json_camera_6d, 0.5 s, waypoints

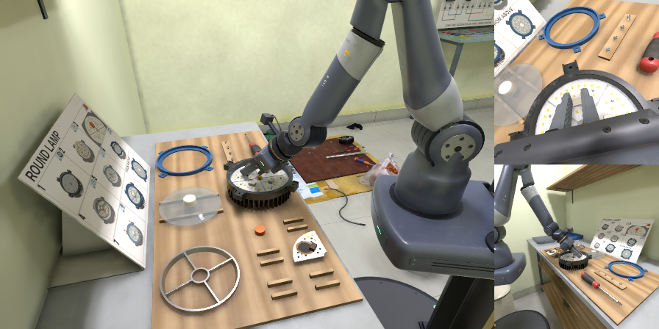R 1 13 888, -61 39 69, 52 -46 72, 17. Camera 545, -2 -85 -52
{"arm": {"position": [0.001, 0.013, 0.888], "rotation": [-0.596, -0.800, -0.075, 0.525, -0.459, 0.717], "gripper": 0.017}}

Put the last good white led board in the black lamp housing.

{"arm": {"position": [0.002, 0.013, 0.888], "rotation": [-0.597, -0.799, -0.074, 0.524, -0.458, 0.718], "gripper": 0.029}}
